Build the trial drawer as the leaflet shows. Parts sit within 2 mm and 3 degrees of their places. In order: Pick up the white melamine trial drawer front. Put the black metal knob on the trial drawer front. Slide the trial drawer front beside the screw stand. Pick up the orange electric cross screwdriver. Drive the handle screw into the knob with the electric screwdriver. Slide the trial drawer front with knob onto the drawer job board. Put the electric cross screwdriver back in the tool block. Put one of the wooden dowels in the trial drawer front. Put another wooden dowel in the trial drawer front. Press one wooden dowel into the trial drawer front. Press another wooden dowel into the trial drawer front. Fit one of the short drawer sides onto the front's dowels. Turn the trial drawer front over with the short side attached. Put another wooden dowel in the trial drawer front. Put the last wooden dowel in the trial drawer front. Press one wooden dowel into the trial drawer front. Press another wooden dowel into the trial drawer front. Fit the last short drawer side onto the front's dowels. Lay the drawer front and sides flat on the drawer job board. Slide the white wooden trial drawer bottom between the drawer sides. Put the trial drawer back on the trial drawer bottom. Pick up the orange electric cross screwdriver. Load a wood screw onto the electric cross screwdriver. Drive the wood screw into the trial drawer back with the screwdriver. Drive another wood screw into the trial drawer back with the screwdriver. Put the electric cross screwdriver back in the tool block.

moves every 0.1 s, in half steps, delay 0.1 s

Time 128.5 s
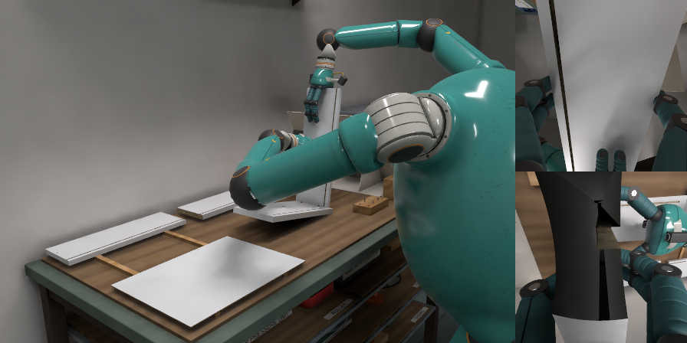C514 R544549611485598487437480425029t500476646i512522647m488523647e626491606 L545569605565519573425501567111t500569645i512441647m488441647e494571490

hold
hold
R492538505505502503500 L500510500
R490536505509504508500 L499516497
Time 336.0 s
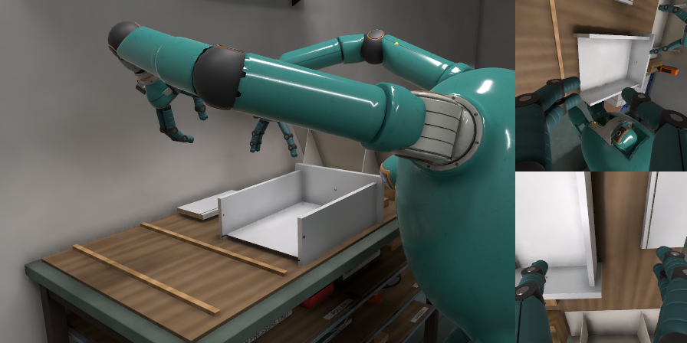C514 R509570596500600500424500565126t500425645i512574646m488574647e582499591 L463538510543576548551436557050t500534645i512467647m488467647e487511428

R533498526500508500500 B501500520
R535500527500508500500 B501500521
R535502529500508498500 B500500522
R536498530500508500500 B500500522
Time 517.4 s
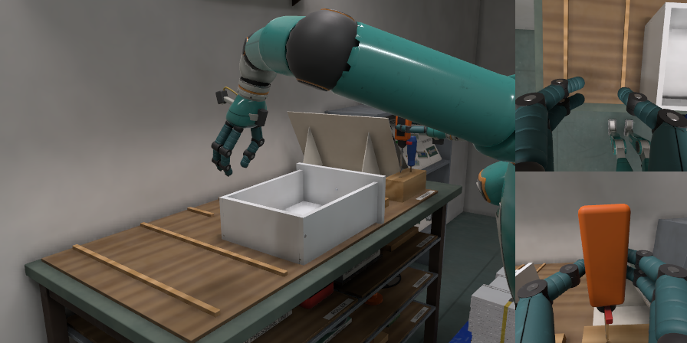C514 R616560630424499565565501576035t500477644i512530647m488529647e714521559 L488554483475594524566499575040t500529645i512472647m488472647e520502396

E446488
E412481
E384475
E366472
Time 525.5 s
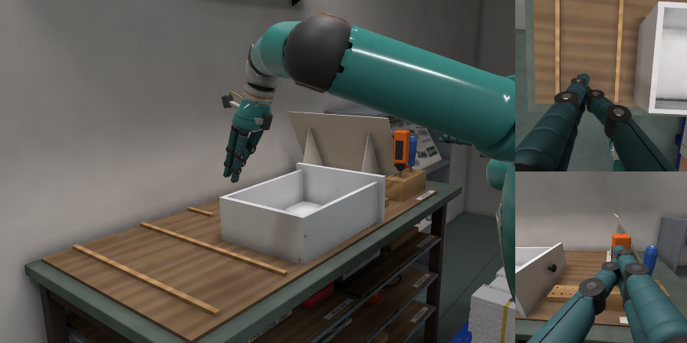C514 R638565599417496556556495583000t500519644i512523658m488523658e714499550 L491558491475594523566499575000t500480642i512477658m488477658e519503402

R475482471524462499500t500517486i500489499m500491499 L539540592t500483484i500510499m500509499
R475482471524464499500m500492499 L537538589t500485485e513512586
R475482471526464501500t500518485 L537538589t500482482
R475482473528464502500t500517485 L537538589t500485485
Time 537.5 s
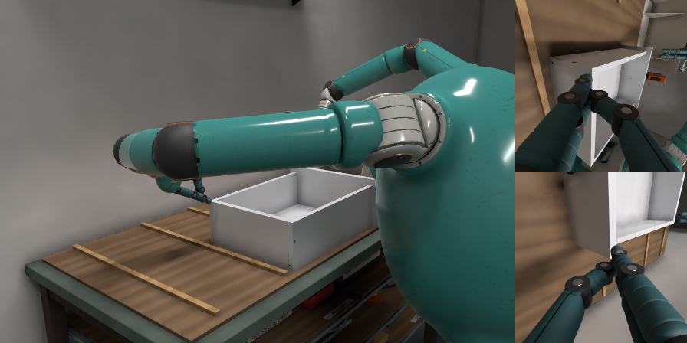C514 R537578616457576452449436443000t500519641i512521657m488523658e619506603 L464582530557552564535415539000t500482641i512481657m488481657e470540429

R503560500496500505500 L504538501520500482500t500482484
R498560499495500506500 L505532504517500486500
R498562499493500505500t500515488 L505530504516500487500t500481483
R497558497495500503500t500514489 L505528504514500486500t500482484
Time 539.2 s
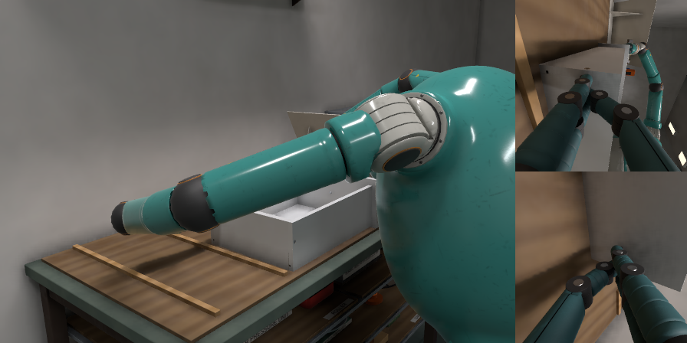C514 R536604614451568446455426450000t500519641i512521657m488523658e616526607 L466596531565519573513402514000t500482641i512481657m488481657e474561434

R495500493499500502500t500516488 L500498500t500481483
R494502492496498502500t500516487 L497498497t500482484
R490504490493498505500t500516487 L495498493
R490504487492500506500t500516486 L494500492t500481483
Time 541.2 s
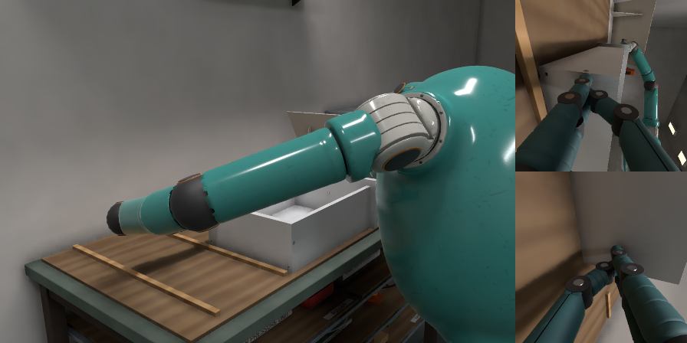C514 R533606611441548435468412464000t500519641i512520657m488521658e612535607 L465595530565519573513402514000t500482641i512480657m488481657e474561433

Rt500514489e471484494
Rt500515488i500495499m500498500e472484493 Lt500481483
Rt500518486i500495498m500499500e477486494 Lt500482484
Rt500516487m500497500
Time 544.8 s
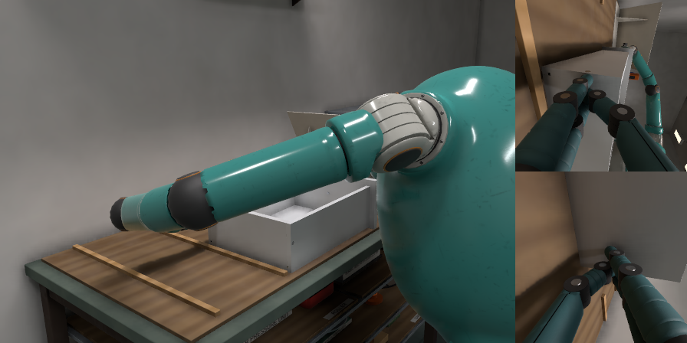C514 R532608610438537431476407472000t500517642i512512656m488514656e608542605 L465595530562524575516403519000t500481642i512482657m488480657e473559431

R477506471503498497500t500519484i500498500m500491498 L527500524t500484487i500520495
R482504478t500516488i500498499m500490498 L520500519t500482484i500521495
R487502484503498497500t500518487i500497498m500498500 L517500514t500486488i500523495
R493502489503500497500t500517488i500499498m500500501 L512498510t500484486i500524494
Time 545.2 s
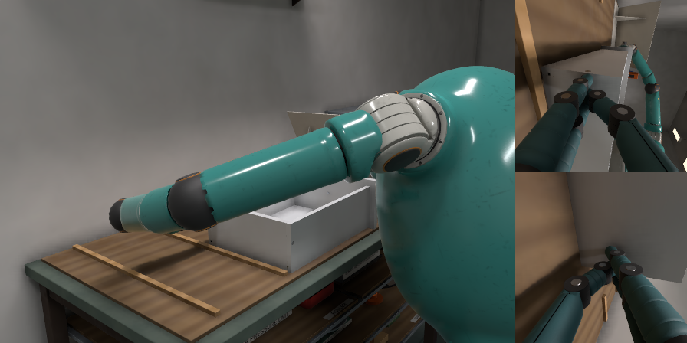C514 R532608610439539431475408471000t500518641i512513656m488514656e608541606 L465596530563523574515403517000t500481642i512482657m488480657e474560431

R499500494504500495500t500515489i500496498m500499500 L509498505i500525494
R503496500t500514488i500496499m500499500 L504498501t500486487i500514497
R505494504503498497500t500512489i500499501m500494499 L500498497t500485486i500505499
R511498509t500514488m500494499 L495498491t500484485i500502500
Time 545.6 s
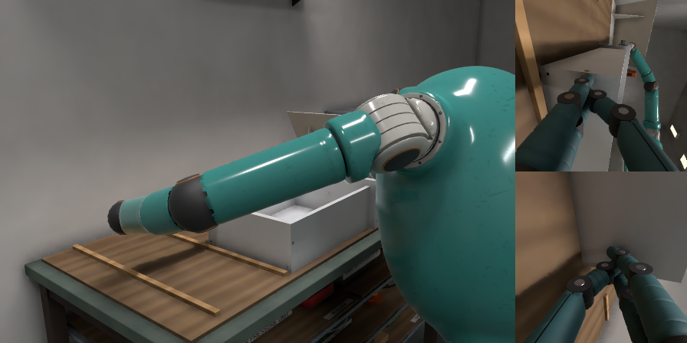C514 R533607611440542432472409469000t500520641i512515656m488519657e609539606 L464595530564521574514402515000t500481642i512482657m488480657e474561432

R512500510503500497500t500516487m500494499 L493500489t500481483i500501500
Rt500512491 Lt500483486
R500500503i500499500 Lt500485487
Rt500513489i500499500 Lt500485487
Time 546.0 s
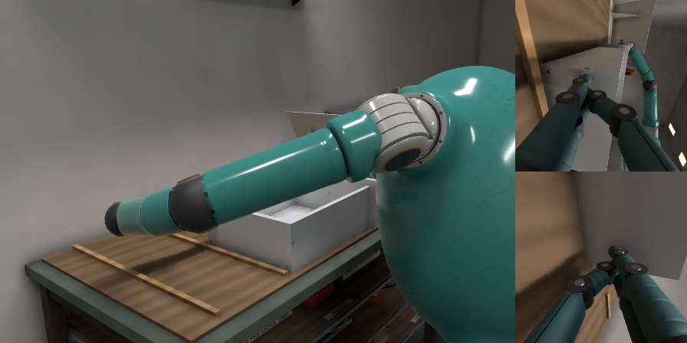C514 R534607612441544432471410468000t500520641i512517657m488520657e609538606 L464595528565519574513402514000t500481641i512479658m488480657e474561432

Rt500513490i500497500m500494499 Lt500484488
R502498501504500498500t500511492 L497494497496500502500t500484487
R503492503512500492500t500513491i500496499 L493476489488500508500t500485489m500506498
R503484503518500484500t500513491e515450504 L490456481483500514500m500506498
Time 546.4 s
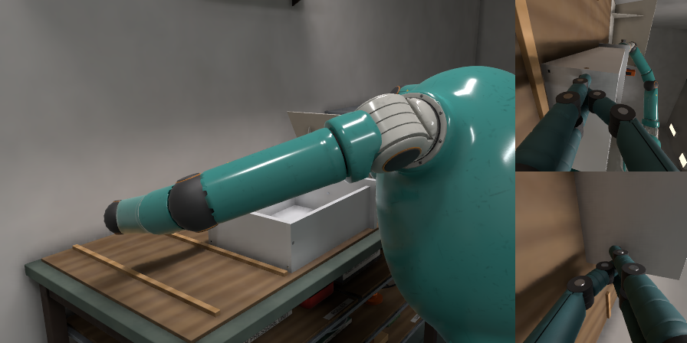C514 R534607612441546433470411465000t500519642i512518657m488520657e609538606 L463594528564522573514402517000t500480641i512479658m488480657e474560432

R503482503521500481500t500514490e513446503 L493448476480500518500t500484488m500506498
R503484503521500481500t500512491i500499500e510450500 L505442475480500518500t500485489m500506497e490424458
R502484504521500481500t500512491i500500501m500494498e507454498 L520436470480500518500t500486491e497418451
R500472503520500482500t500510493m500494498e511454496 L529430464482500516500t500486489
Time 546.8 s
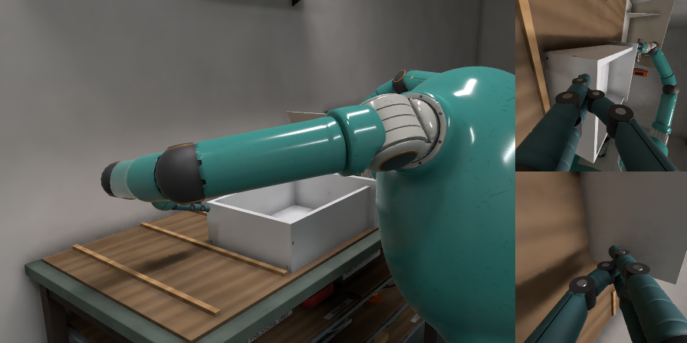C514 R535603613449563442458423452000t500520642i512518657m488520657e612526607 L463582522560541569527409531000t500479641i512478658m488480657e471546424

R502448501517500486500t500512492m500494497e517448496 L532428464482500516500t500488490m500506498
R502428501512500489500t500511493e521446494 L534430465482500516500t500490492i500506499m500505499
R502420501510500490500t500510493e519446492 L534430465482500516500t500489490i500506499m500505500
R501420498509498492500t500510493m500499499 L534428465483502514500t500491492
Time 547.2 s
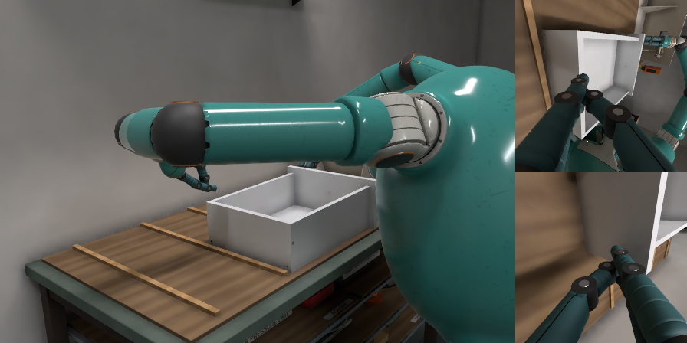C514 R535591614455574450451433444000t500522641i512521658m488519656e616515606 L471567514553557562538418543000t500478641i512476658m488481656e473529413

R506420492508498491500t500511492m500498500 L534428465483502514500t500488490m500505500
R516422484508500491500t500512491e535456490 L527440470484500513500t500486489m500509499
R528430466508500494500t500510493m500497500 L516470484t500489492m500505500
R537438455508500494500t500510493m500495500e564462488 L505492497t500488491m500507500
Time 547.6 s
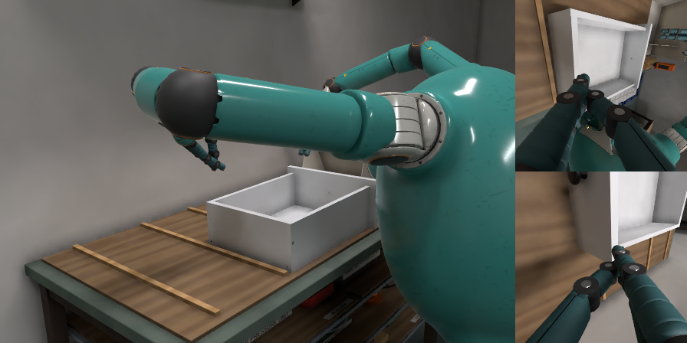C514 R538574611460580455447440440000t500523641i512522658m488520656e621504603 L477554507547569555546428552000t500479641i512477658m488481657e477518406

R541440451505500494500m500497501e565468484 Lt500490493m500505500
R542440449505500494500t500512492m500496501e561470483 Lt500488491
R543444448505498494500t500511494i500495499m500497500 Lm500504500
R536448457504498495500i500495498m500498500 L500498500499500502500t500490492
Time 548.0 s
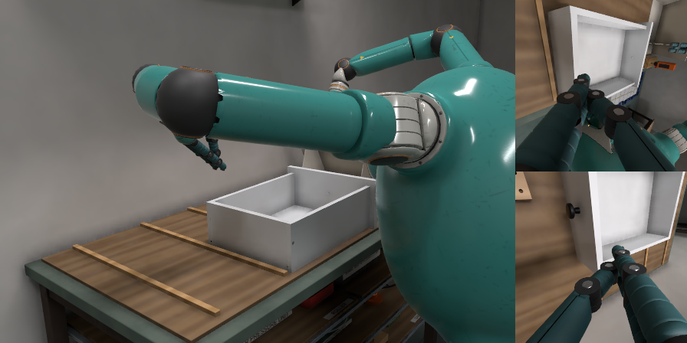C514 R548561600464584460444446437000t500523642i512522658m488522658e636496600 L477554507548569554546428552000t500479642i512478658m488479658e477517406

R519476477t500510494i500495498 Lt500487489
R505494494500500497500t500508495i500494498m500495500 Lt500487488
Ri500494497m500494499 Lm500503500
Rm500495500 Lt500489490m500502500
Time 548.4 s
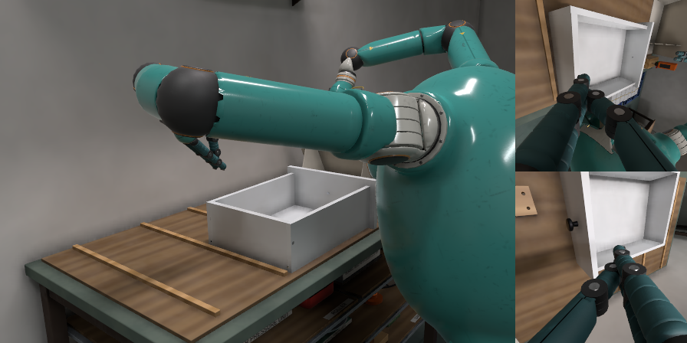C514 R551556596466586461443448436000t500523642i512523658m488525658e642494598 L477554507547570554546429553000t500479641i512478658m488479658e477517406

Rt500505497i500496497m500497500 Lt500489491m500503500
Rt500483508i500511499m500509500 Lt500490493m500504500
Rt500452515i500533498m500528497 Lt500489492
Rt500421512i500545496m500540493 Lt500486489
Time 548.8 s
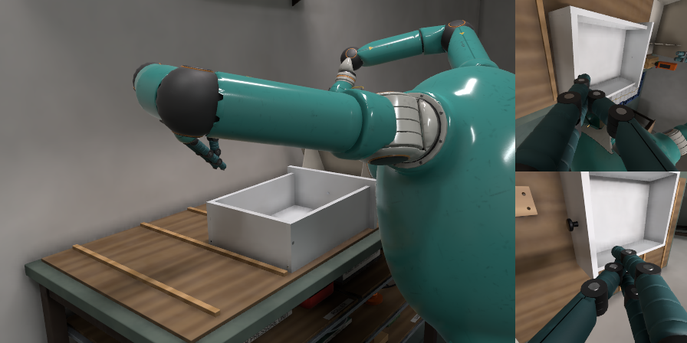C514 R551556596466586461443448436000t500523642i512522655m488528658e642494598 L477553507547570554546429553000t500480642i512478658m488479658e477517406

Rt500412501i500544493m500541491 Lt500489492
Rt500440492i500532491 Lt500488491
Ri500517493m500520492 Lt500490492
Rt500486494i500508496m500517493 Lt500488490
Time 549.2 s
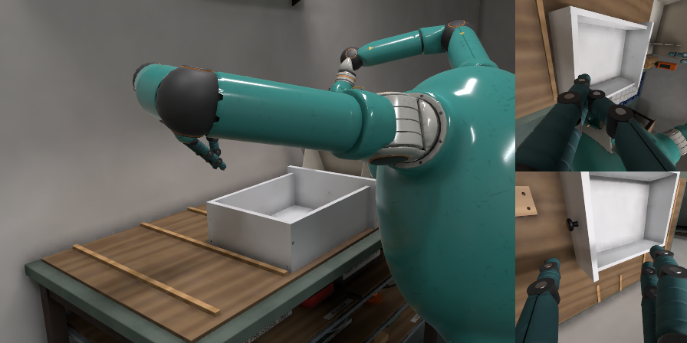C514 R551556596466586461443448436117t500433650i512571649m488564652e642494598 L477553507547570554546429553000t500480642i512478658m488479658e477517406

Lt500490491
Lt500493493i500502500m500502500
Rm500505498 Lt500514506i500489500m500489500
Ri500499500 Lt500547515i500472499m500471499
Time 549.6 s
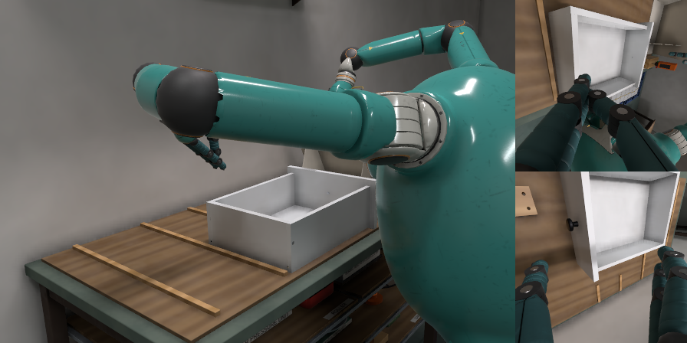C514 R551556596466586461443448436126t500424646i512575647m488577647e642494598 L477554507547570554546429553000t500481641i512479658m488479658e477517406

Rm500500499 Lt500580510i500451492m500447491
Rt500501500m500498500 Lt500588498i500453490m500448488
Rm500497500 Lt500560490i500466490m500466490
Li500479492m500482492
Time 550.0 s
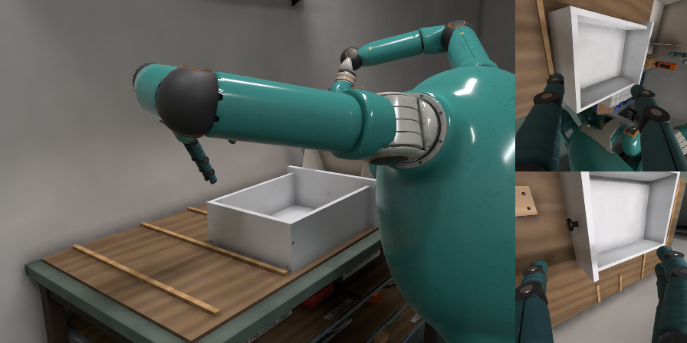C514 R551556596466586461443448436126t500424646i512574647m488576647e642494598 L477554507547570554546429553105t500560652i512440654m488434652e477517406

Li500484493
hold
Li500491496m500493497
Lt500499500
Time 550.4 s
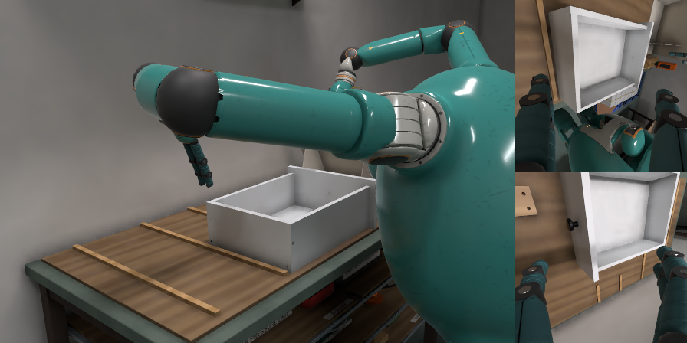C514 R551556596466586461443448436126t500425646i512574647m488574647e642494598 L477554507547570554546429553126t500578645i512427649m488428649e477517406

hold
Li500498498m500498498
Lt500499500m500500499
Lm500503500
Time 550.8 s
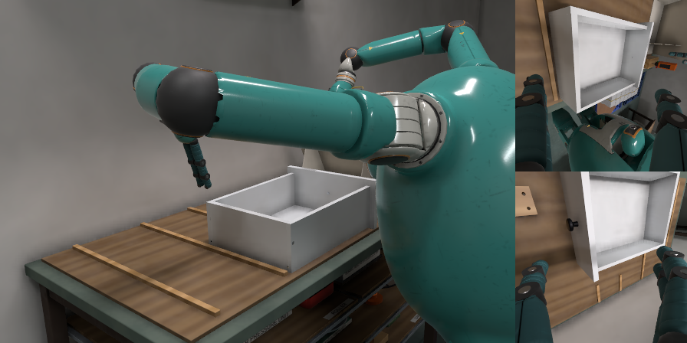C514 R551556596466586461443448436126t500425646i512574647m488574647e642494598 L477554507547570554546429553126t500576645i512424647m488424647e477517406

hold
Li500496497
Li500495497
Li500495497
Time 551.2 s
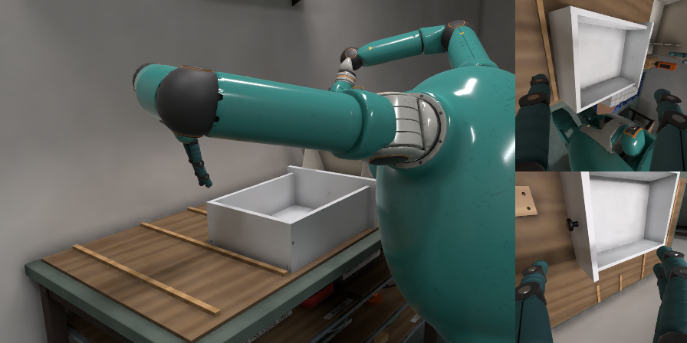C514 R551556596466586461443448436126t500425646i512574647m488574647e642494598 L477554507547570554546429553126t500576646i512428649m488426647e477517406

Li500495497
Li500495497
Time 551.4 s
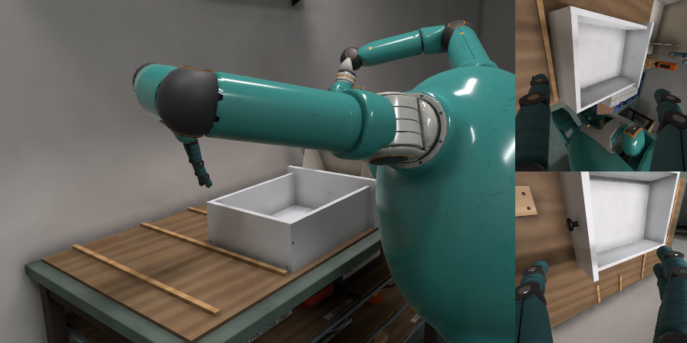C514 R551556596466586461443448436126t500425646i512574647m488574647e642494598 L477554507547570554546429553126t500576646i512428649m488426647e477517406

Li500495497
Li500495497
Li500495497
Li500495497
Li500495497
Li500495497
Li500495497
Li500495497
Li500495497
Li500495496
hold
Li500496497
Li500500499
done
